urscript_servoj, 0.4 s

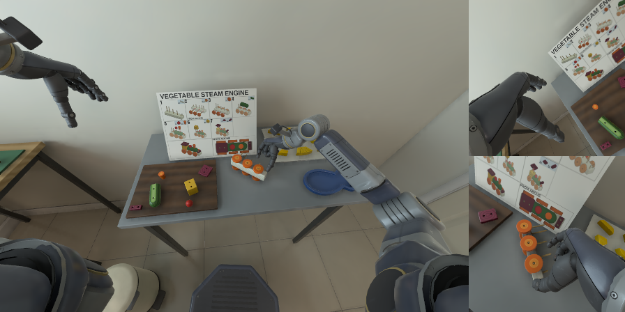R joints 43 64 -71 89 72 -75 27, 514 -100 88, -32 30 -90, 92 34 -21, 49, tips 15 3 124, 15 91 126, 6 44 74, -10 40 66, -21 39 60. L joints 73 95 -43 91 84 -102 16, 451 386 359, 0 0 -100, -100 0 0, 96, tips 15 12 123, 21 -106 124, 4 -106 125, -13 -107 122, -28 -104 102. Torso joints 578. Base. Camera 111 3 577, 66 2 -75, 3 -100 0
servoj([0.7423, 1.1097, -1.2396, 1.5544, 1.2577, -1.3169, 0.4785]) # right
rq_move(124) # right
set_thumb([0.015, 0.003, 0.124]) # right
set_index([0.015, 0.091, 0.126]) # right
set_middle([0.006, 0.044, 0.074]) # right
set_ring([-0.010, 0.040, 0.066]) # right
set_little([-0.021, 0.039, 0.060]) # right
servoj([1.2819, 1.6593, -0.7494, 1.5901, 1.4719, -1.7744, 0.2840]) # left
rq_move(0) # left
set_thumb([0.015, 0.012, 0.123]) # left
set_index([0.021, -0.106, 0.124]) # left
set_middle([0.004, -0.106, 0.125]) # left
set_ring([-0.013, -0.107, 0.122]) # left
set_little([-0.028, -0.104, 0.102]) # left
set_torso([0.578])
set_base([0.000, 0.000, 0.0000])

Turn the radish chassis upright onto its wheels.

servoj([0.6023, 1.1296, -1.1789, 1.1796, 1.5289, -1.4435, -0.0067]) # right
rq_move(125) # right
set_index([0.015, 0.091, 0.125]) # right
set_ring([-0.010, 0.040, 0.067]) # right
set_little([-0.021, 0.039, 0.059]) # right
servoj([1.2838, 1.6581, -0.7481, 1.5931, 1.4729, -1.7752, 0.2848]) # left
